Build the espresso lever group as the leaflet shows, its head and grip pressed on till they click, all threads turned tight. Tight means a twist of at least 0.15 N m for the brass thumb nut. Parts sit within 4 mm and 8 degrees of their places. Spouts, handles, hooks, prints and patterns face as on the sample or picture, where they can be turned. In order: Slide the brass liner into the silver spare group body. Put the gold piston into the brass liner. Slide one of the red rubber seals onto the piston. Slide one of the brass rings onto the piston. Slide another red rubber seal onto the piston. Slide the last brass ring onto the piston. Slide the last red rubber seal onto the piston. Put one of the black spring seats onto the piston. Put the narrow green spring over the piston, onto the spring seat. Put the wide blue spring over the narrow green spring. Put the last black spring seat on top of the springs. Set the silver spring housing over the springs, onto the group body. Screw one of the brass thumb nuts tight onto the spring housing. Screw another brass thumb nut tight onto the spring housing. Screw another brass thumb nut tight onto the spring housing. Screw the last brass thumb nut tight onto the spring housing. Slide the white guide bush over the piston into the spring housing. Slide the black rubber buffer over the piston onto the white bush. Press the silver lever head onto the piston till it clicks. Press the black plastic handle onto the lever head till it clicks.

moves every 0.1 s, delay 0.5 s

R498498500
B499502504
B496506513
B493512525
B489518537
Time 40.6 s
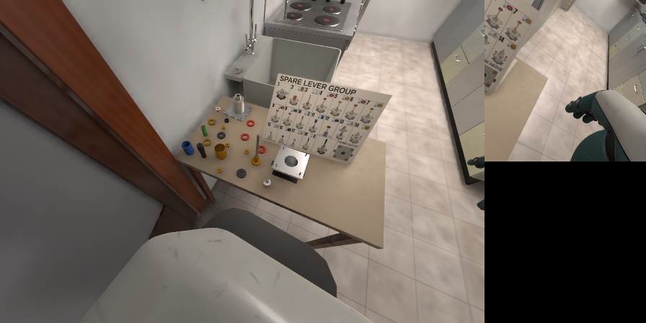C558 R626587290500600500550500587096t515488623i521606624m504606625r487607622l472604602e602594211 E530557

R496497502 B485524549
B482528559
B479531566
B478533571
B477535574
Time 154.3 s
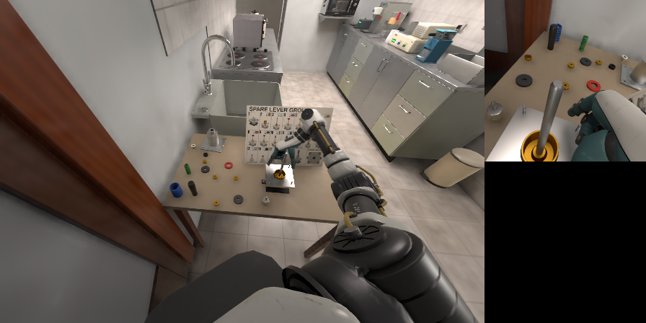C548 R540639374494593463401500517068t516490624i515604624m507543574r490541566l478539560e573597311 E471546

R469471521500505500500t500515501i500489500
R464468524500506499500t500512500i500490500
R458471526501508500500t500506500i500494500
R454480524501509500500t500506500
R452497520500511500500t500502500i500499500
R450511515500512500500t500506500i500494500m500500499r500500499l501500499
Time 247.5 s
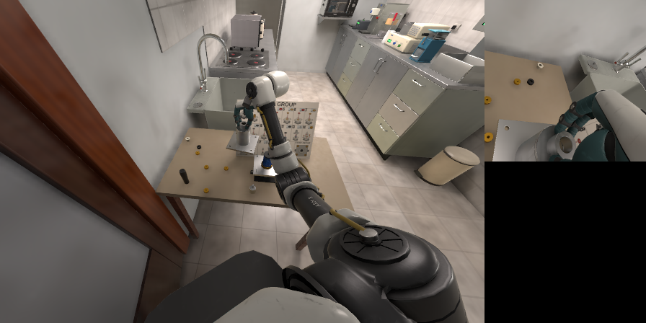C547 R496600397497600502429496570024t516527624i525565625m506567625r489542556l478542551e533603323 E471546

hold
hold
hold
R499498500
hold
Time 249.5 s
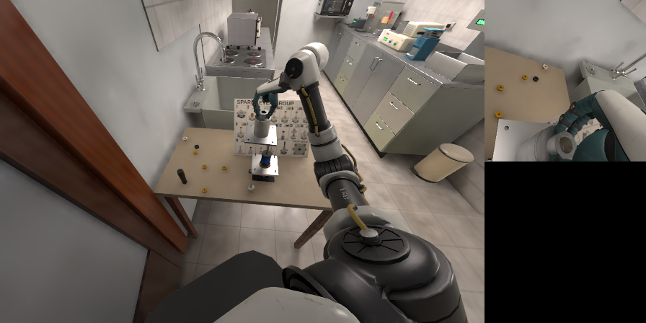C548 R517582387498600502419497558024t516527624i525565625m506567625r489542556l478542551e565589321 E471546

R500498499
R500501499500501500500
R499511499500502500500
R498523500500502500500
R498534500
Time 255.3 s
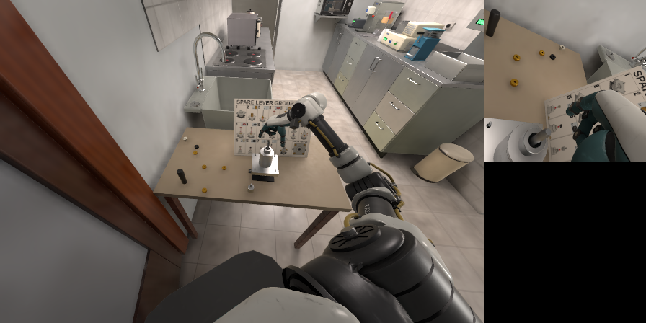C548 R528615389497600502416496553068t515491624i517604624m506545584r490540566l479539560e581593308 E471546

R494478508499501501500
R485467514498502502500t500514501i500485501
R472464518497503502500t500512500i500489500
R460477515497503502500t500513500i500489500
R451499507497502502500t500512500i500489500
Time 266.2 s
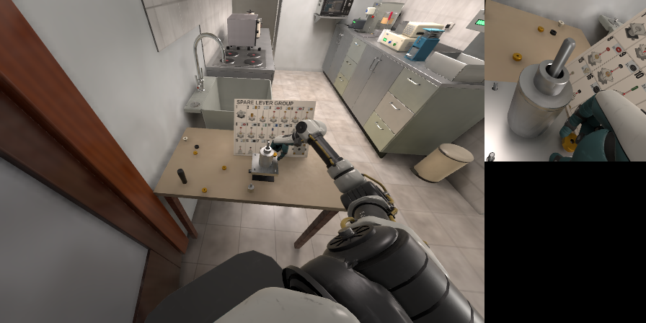C548 R538643392485598488422496563012t516529625i516569626m507543574r490540566l478539560e578599306 E471546

R516498487t505506499
R528499513t501502500
R520499528
R504499530i499495499
R483500510i500491499
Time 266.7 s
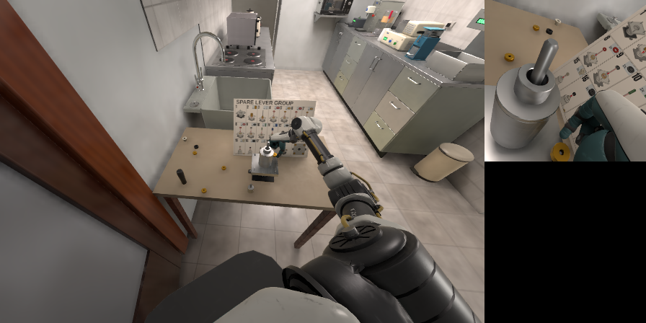C548 R534643393487598489423497563015t511523625i515565626m507543574r490540566l478539560e573601306 E471546

R471498485i500498500
R480497469
R496498468
R515498487t505505499
R527498514t501501500
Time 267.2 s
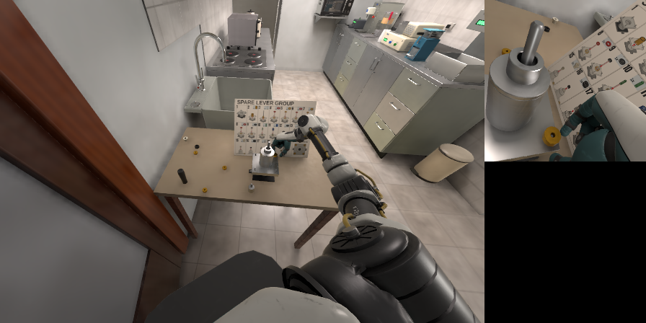C548 R541643398486598488423496563011t515529625i515567626m507543574r490540566l478539560e572599310 E471546

R520499528
R505499530
R484500510i499492498
R471498485i500498499
R479497470
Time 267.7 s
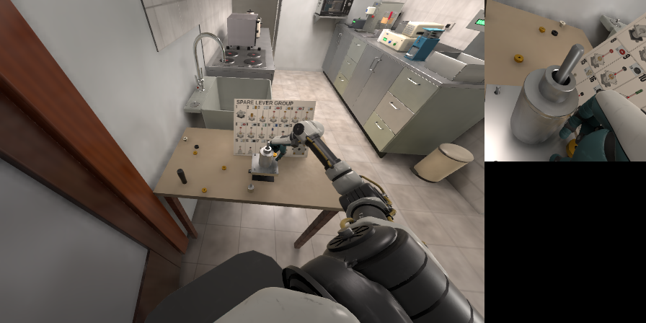C548 R536643390487598489423497563010t515529625i515565626m507543574r490540566l478539560e579599304 E471546

R496497468t505504499i500501500
R515498487t505506499
R528499513t501502499
R520499527
R504499529t499499500
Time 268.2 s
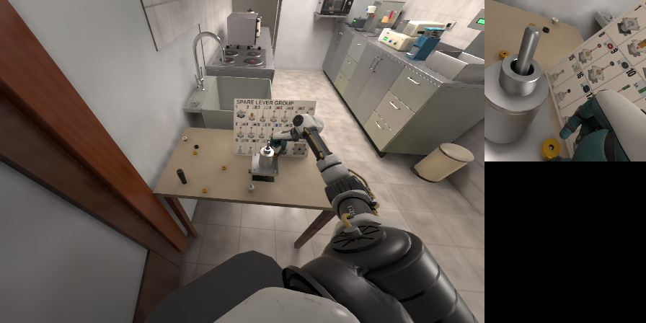C548 R536644397487598488423497564013t510525625i515564625m507543574r490540566l478539560e571601309 E471546

R483500510i500492499
R470498486i500498500
R479497470
R497497468t506504500
R516498487t506507499
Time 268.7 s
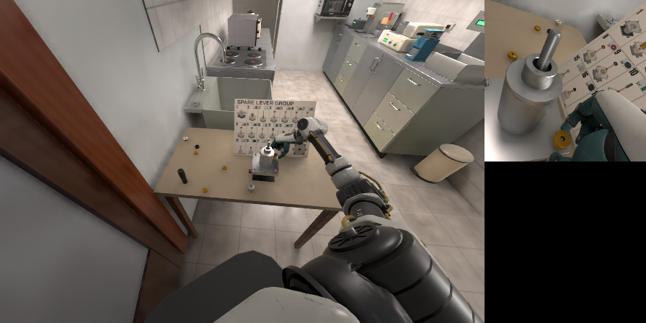C548 R541643396486598489423496563013t516529624i515572626m507543574r490540566l478539560e576599309 E471546

R528498513t502502500
R519499528t500501500
R504500530t499500500
R483500510i499492498
R471498485i500498500
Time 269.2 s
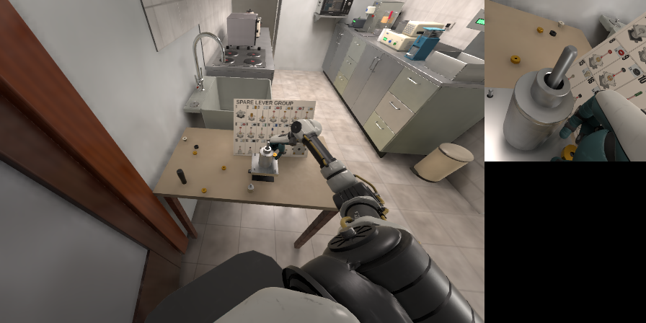C548 R534643391487598489423497563012t514527625i515565625m507543574r490540566l478539560e577601304 E471546

R480497469
R496497468t506503500
R515498487t506506500
R527498513t502501500
R524499523t500501500
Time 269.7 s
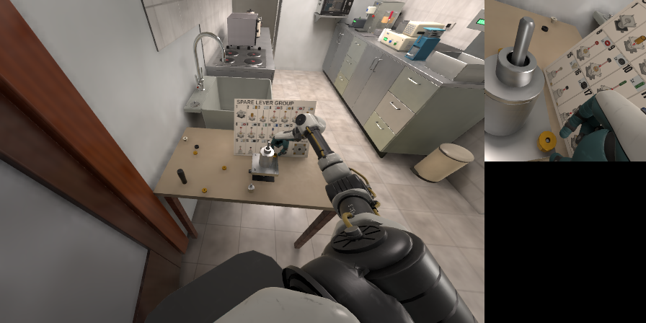C548 R538644399486598488423496563010t515529624i515565625m507543574r490540566l478539560e569600311 E471546

R518499518t499500500
Ri500490498
hold
Ri500499500
Ri500501500
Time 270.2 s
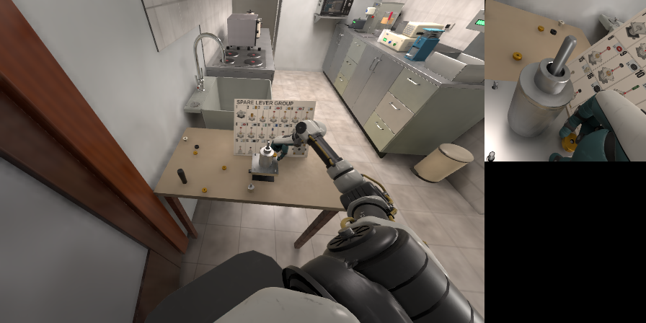C548 R538643392485598488422496563012t516529625i517569627m507543574r490540566l478539560e578599306 E471546

hold
hold
R498498499i500501500
R498498499
hold
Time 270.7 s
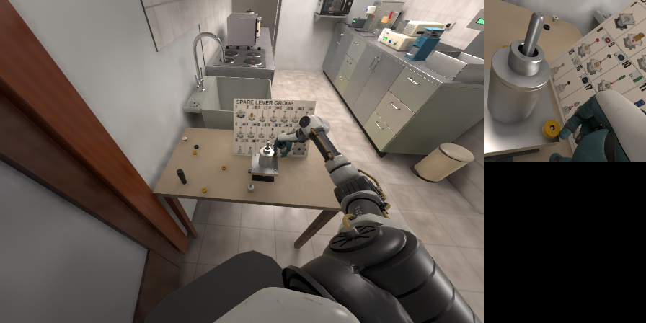C548 R543644396486598489423497563010t515529625i515563625m507543574r490540566l478539560e575598308 E471546

hold
R492499505
R483499508
R474499494
R473498476
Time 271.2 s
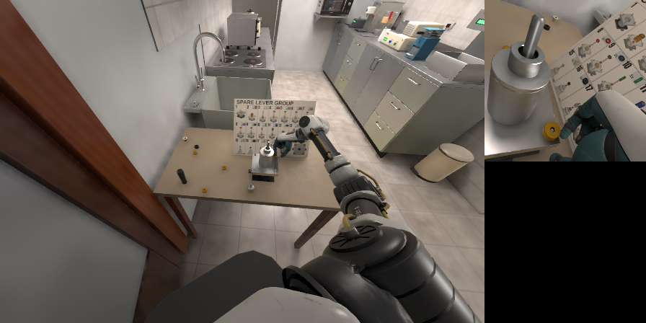C548 R542644396486598489423497563010t515529625i516564625m507543574r490540566l478539560e575598308 E471546

R486498471
R500499478t510505500
R519498503
R525498523t501501500
R513498527t499500500
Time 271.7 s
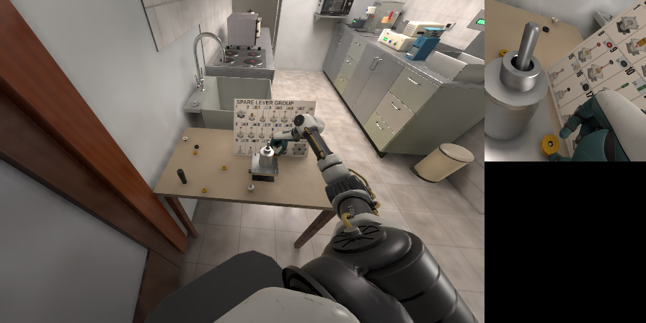C548 R537644398487598489423497564012t512527625i516565625m507543574r490540566l478539560e570600310 E471546

R499499519
R480499494i499498500
R474497474
R485497469
R498498477t509505500
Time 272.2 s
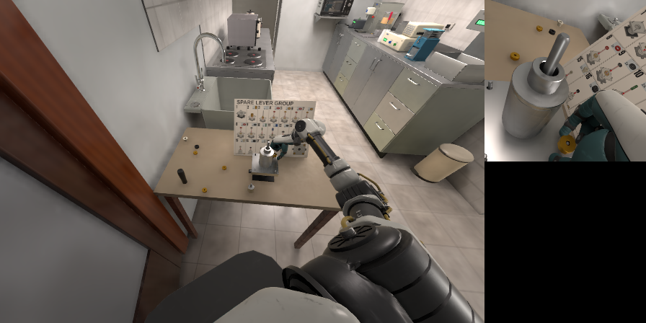C548 R538644394485598488423496563012t516529625i517569626m507543574r490540566l478539560e575600308 E471546

R509498494t504503500
R511499506t501501500
R513499509
R512498506
R511498503
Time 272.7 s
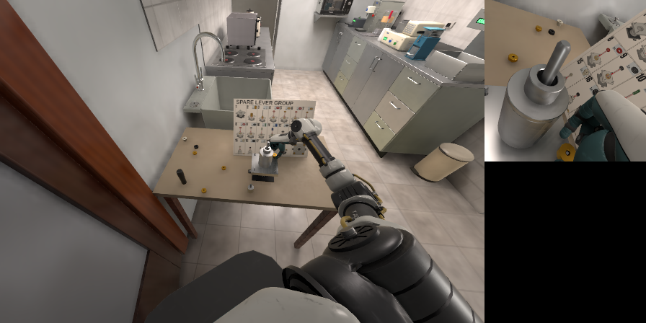C548 R533644392486598489423497563013t512526625i515565626m507543574r490540566l478539560e575602305 E471546

R509498502i499497499
Ri499495499
Ri499493498
Ri499491498
R503499504501497499500t499496500i498494498
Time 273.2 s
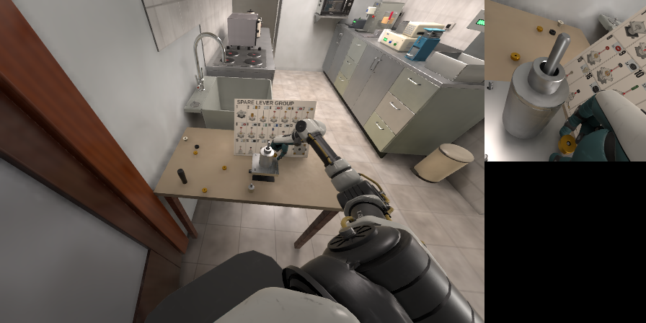C548 R538644392485598488422496563011t516529625i516568626m507543574r490540566l478539560e578599306 E471546

R498499507501487499500i498494497
R495498508501479499500i498494497
R495498506500476499500i498495498
R497497502500475499500
R498497499501475499500
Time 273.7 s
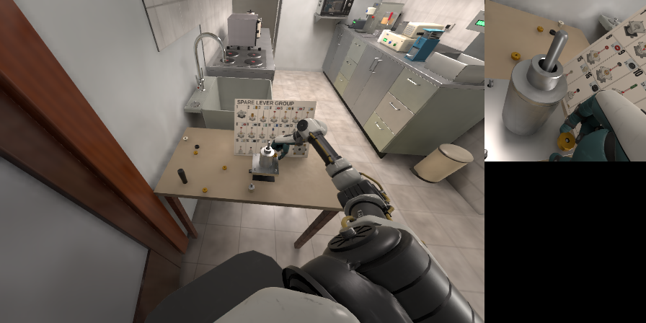C548 R539644393485598488422496562013t516529625i516571626m507543574r490540566l478539560e578599306 E471546

R498496498501480500500
R498497497500489500500i498499500
Ri499502501
Ri500503501
hold
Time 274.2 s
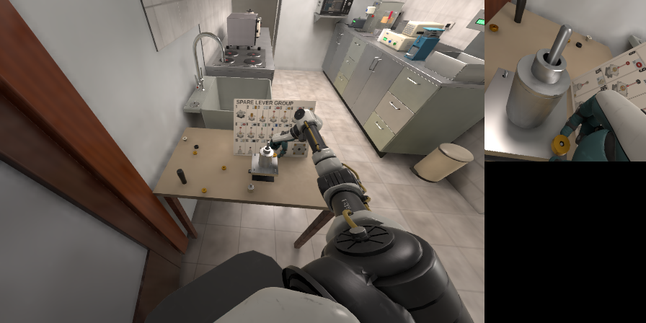C548 R537644395490598484406496535014t515525625i515566624m507543574r490540566l478539560e563597317 E471546

hold
hold
hold
R500497498
hold
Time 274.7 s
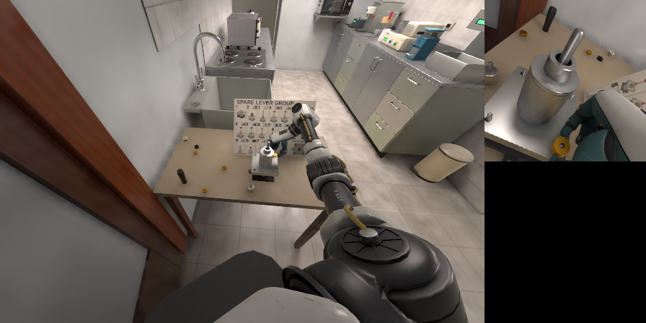C548 R537644395494598483401496517015t515525625i515568625m507543574r490540566l478539560e556593323 E471546

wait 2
Rt500506500i500496501
hold
R500498497t500506500i500495500
Rt500501500i500493500
Rt501508498i501490498
Rt503525491i505474490m500500498r500501498l501500498
Rt505539481i508462479m500500497r500500497
Rt506542477i507458474m500500497r500500497l501501497
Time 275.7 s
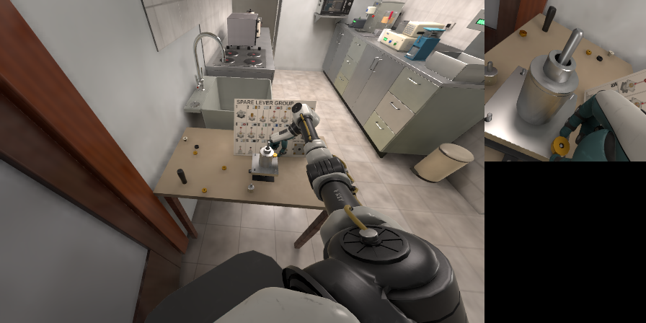C548 R537644395494598483402496517011t515529625i515565626m507543574r490540566l478539560e556593323 E471546

Rt506543477i505458474m500500497r500500497
Rm500500497r500500497l501500498
Rm500500497r500500497l500500498
R499498499500506500500t506541478m500500497r500500497l500500498
R500498498500513500500
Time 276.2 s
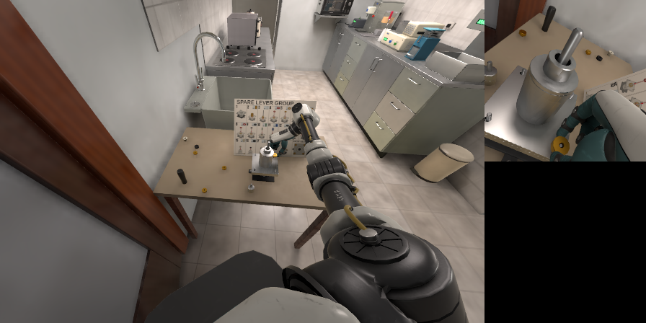C548 R537644395493598483402496517007t515531624i519562626m507543572r490540564l479539558e556593323 E471546

R500498498501517500500m500500497r500501497l500501498
R501498498501517500500
R500498499500517500500t510541478m500500497l500501498
R500498499500518500500m500501498r499501499l500501498
R501498500500518500500
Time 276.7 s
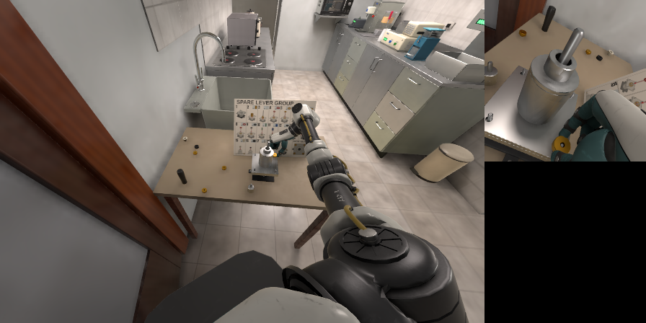C548 R537644394493598483402496519006t515532624i516563626m507544568r490540560l479540555e557594322 E471546

R501498500500518500500
R501498500501518500500t515540478i508458475m500501499r500501499
R501498500501518500500
R502498500501518500500t519540478r500501499
R502498501500518499500
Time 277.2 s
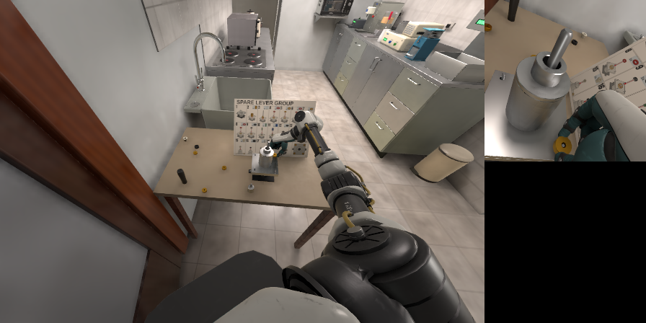C548 R537644394489598486411497546005t509533623i516563626m507544564r490541557l478541552e568599313 E471546

R502498501500518499500
R502498501500519499500t522540478r500501500
R503498501501519499500
R503498500501519500500t524540478
R503498500501519500500
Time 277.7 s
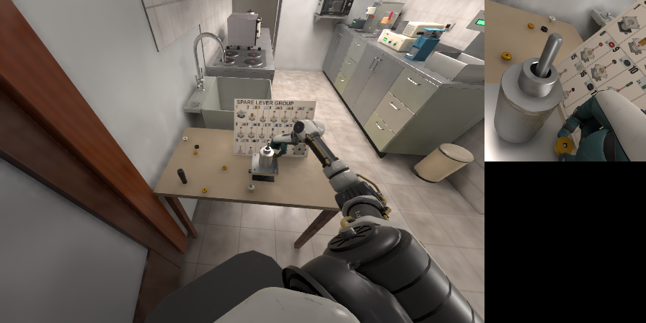C548 R537644394485598490429496570004t505535622i517562626m507545562r490542556l478542551e577601305 E471546

R503498500501519499500t525540477
R503498500500519499500
R503498500500519499500
R503498499500519499500
R501497498500517499500t518541477i509457476
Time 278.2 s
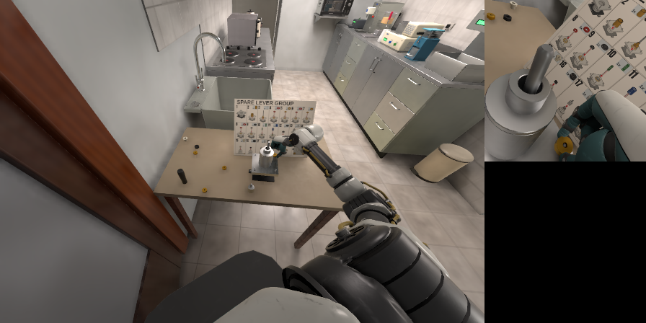C548 R537644394482598494452496588004t504535622i518562626m507545562r490543556l478542551e581602299 E471546

R501497498500511499500
hold
hold
Rt516540477i510458477
hold
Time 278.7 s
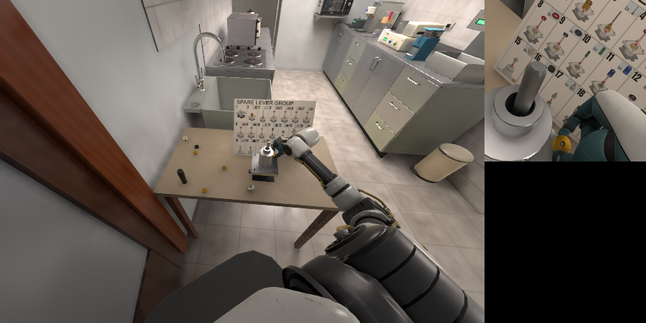C548 R537644394481598500480496598006t514534624i517564626m507545562r490543556l478542551e580606295 E471546

R501498499500495500500t509522492i504476492
R501498499500484500500t499500500i500500501
R501498500500474499500t500498500i500502500
R500498500500469499500t500496500i499504499
R500498501500468500500t500492500i499505499m500499503r500499502l500499501
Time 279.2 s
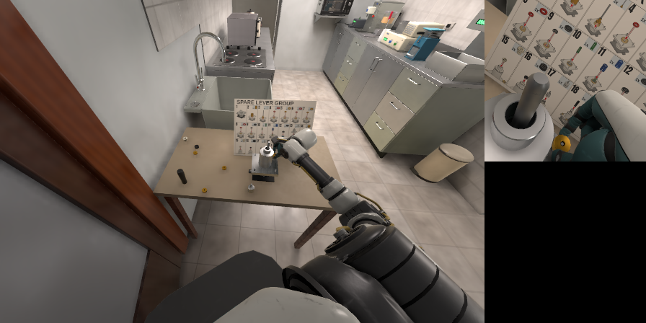C548 R537644394482598502489496599006t515534624i515564626m507545562r490543556l478542551e579608294 E471546

R500498500500468501500i499504499m500499506r500500504l501497503
R499497501500468500500t500496500i499502499r500499504l500498505
R498497500500468500500i500498499m499500506
R498497500500468500500i500497500m499500506r500497504l500500502
R498498500500468500500m500499505r500498504l501500502
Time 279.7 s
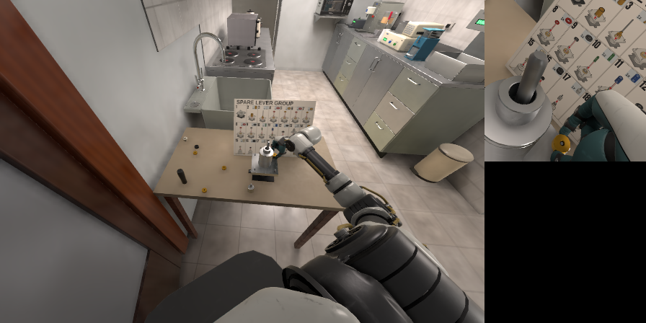C548 R537644394483598496460497592010t515531624i516568626m507545562r490543556l478542551e581603298 E471546

R498498500501468500500r500499505
R498498499501468500500m500500502r500500502
R498497498500475500500r500500502l500500502
R498497498500486500500
Rl500500502
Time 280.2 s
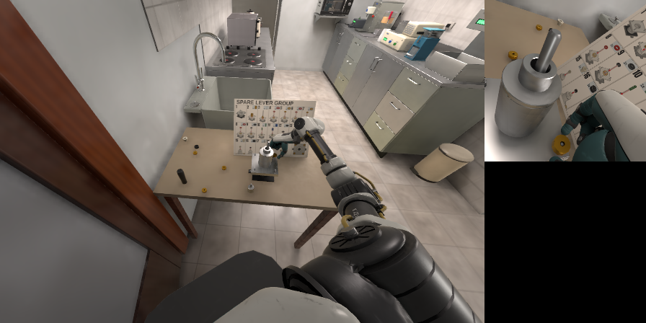C548 R537644394487598487418497558017t515525624i515570625m506544571r490541561l478539556e572600309 E471546

R501498497
hold
hold
Rt500504500i500495500
hold
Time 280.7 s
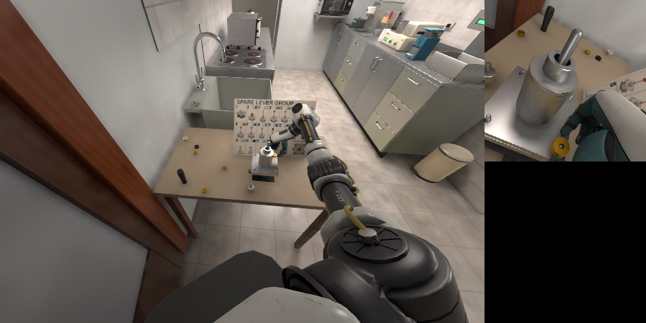C548 R537644395493598483402496517016t515525624i515569625m506544574r490540566l479539559e556593323 E471546

Ri500495500
Rt500503501i500499500
Rt501505499i501492498
Rt502519494i503479493m500500497r500500497l500500498
Rt502523491i504474490l501500497
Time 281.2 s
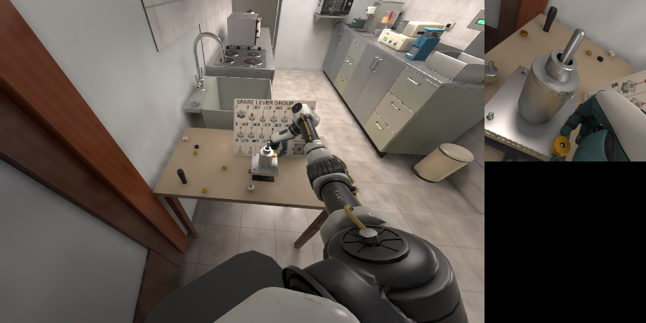C548 R537644395494598483401496516015t515526624i515568625m506544574r490540566l479539560e556593323 E471546

Rt502523491m500500497r500500497
R500497499500501500500t503528489i506470487m500500497r500500497l501501497
R500497499500507500500t503531486i506467484m500500497r500500497
R501497499500513500500t504535484i508464481m500500497r500500497l500500498
R502498499501517500500t505539480i508462478m500500497r500500497l500500498
R501497499501518500500t506539480i507460477m500500497l500500498
R502497500501518499500m500500497r500501497l500501498
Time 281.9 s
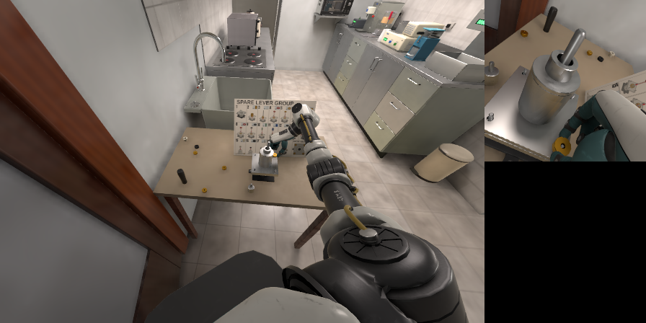C548 R537644394494598483401496516007t515531624i515563625m506544571r490540563l479539557e556594323 E471546

R501498501500518500500t509538480m500500497l500501498
R501498501500518500500
R502497501501518500500t512538480i507460476m500501498r499501499l500501499
R502497501501519499500
R502498502501519499500
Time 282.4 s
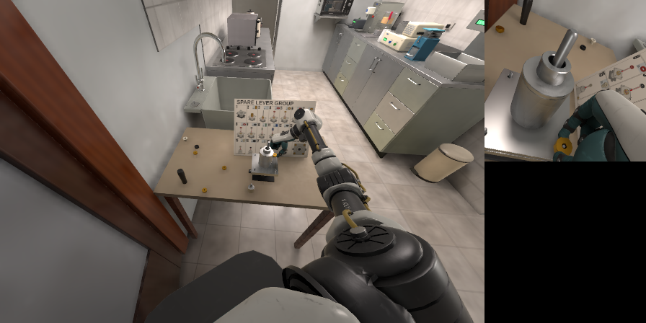C548 R537644394490598485408496538005t512532623i517562625m506544566r490540559l479540553e564598316 E471546

R502498501500518500500t515537480r500502499
R502498500500518500500
R502498500501518500500
R503498500501518499500t518538480i507461477
R503498500501519499500
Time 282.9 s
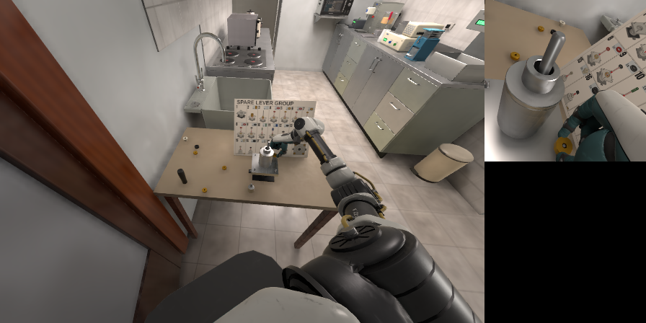C548 R537644394486598488423497564005t508533623i517562625m506545563r490541557l478542551e574600308 E471546

R503497500500519499500t521537480
R503497500501519499500
R504498500501519499500t525537480
R504498500501519499500
R505497500500519499500
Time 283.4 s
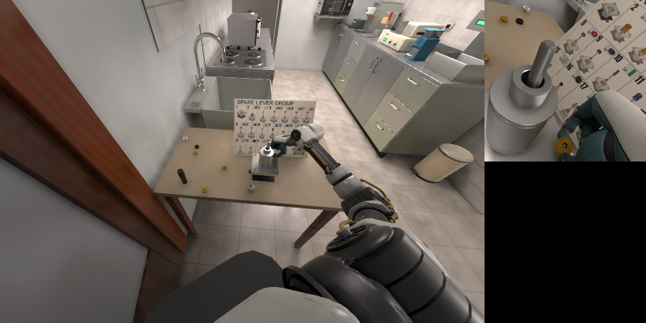C548 R537644394483598493444497583004t505534622i518561625m506545563r490543556l478542551e580601301 E471546

R505498499500519499500
R505498499500518499500
R505497499500513499500
hold
hold
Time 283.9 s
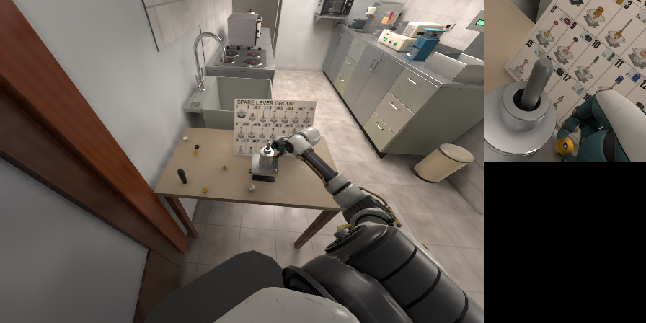C548 R537644394482598498471496596002t502535621i519560625m506545563r490543556l478542551e581604296 E471546

hold
Rt517520494i501479490
Rt499500500i500499500
Rt500498500i500502500
Rt502496500i501504500
